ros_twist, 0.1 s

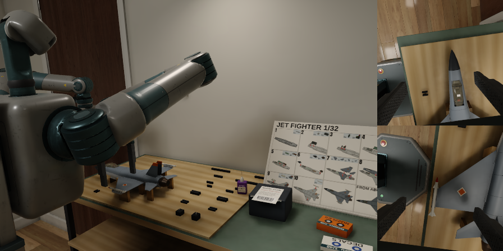R 355 16 921, 1 0 -100, 100 -1 1, 128. L 454 300 990, 0 0 -100, 100 0 0, 128. Base. Camera -350 -816 1315, 80 57 -20, 57 -82 -6

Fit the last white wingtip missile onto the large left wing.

right_twist: {linear: {x: 0.114, y: -0.065, z: 0.175}, angular: {x: 0.00, y: 0.00, z: 0.00}}
right_gripper: {position: 0.128}
left_twist: {linear: {x: 0.000, y: 0.000, z: 0.000}, angular: {x: 0.00, y: 0.00, z: 0.00}}
left_gripper: {position: 0.128}
cmd_vel: {linear: {x: 0.000, y: 0.000}, angular: {z: 0.00}}
